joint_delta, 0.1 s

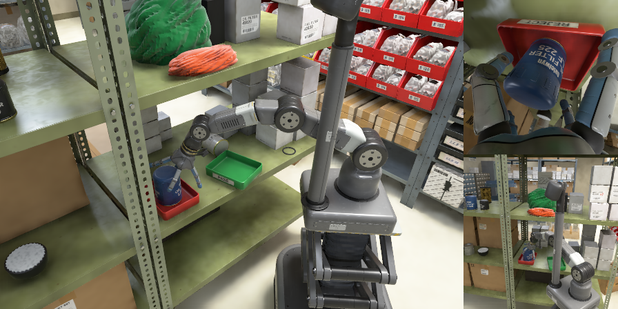R joints -90 58 51 1 42 -91, 14 626 103, -2 47 -88, -100 -2 1, 108, tips 0 -61 123, 96 0 108, 0 61 123, -90 0 114. Torso joints 51. Camera -916 351 861, 82 6 -57, 8 -100 0

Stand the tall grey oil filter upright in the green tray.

R503443563462544522501t500500500i500500500m500500500r496500496
